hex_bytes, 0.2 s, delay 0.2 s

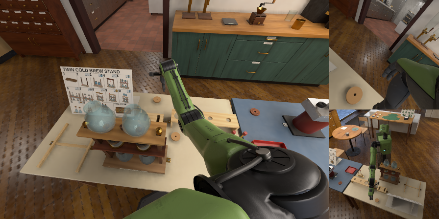R -7 553 629, 0 100 -2, -7 2 100, 72, tips 15 3 124, 24 90 125, 7 90 126, -10 40 66. Base. Head -25 52. Camera 685, 0 79 61, 100 0 0

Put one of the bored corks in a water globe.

8BF7F69797FC7F77693FE800800800800800800800800800800800800800800800800800
